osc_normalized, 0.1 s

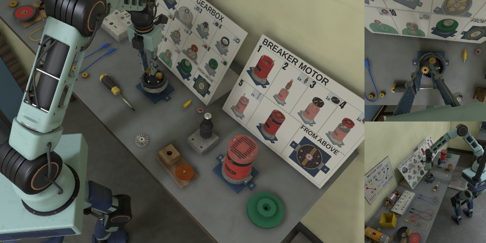R 298 466 99, 1 0 -100, 81 -59 1, 25. Base. Camera 346 -371 1005, 5 55 -84, 100 -9 0

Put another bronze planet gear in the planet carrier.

[0.003, -0.002, -0.005, 0.000, 0.000, 0.000, 1.00, 0.000, 0.000, 0.000]
